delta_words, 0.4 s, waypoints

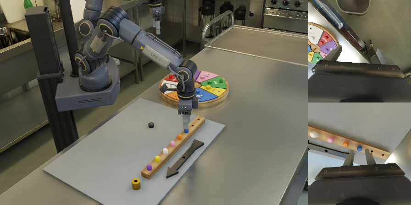R 83 745 1055, 0 100 0, 20 0 98, 35. L -23 588 1730, 0 100 0, -17 0 99, 110. Base. Camera 1666, -3 52 85, 100 6 0

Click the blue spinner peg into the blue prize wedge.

R left 1 down 30 away 1 tipaway 0 L right 0 tipaway 0 B500500500
